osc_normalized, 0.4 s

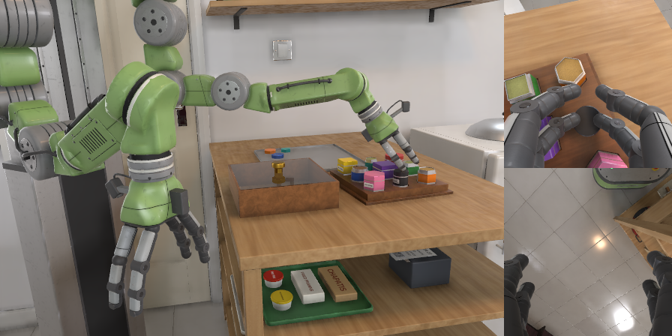R 449 -268 927, 0 0 -100, -1 100 0, 126, tips 18 -74 147, 18 74 147, -18 74 147, -18 -74 147. L 661 436 941, 55 22 -80, 37 -93 0, 15, tips 18 15 147, 18 -16 147, -18 -17 146, -18 15 146. Base. Camera 830 -648 1226, -49 83 -27, 87 50 -4

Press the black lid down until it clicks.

[0.009, 0.008, -0.003, 0.000, 0.000, 0.000, -1.00, 0.000, 0.000, 0.000, 0.000, 0.000, 0.000, 0.000, 0.000, 0.000, 0.000, 0.000, 0.000, 0.011, 0.014, 0.201, 0.000, 0.000, 0.000, 0.39, 0.000, 0.092, 0.000, 0.000, -0.086, -0.001, 0.000, -0.104, 0.010, 0.000, 0.112, 0.001, 0.000, 0.000, 0.000]
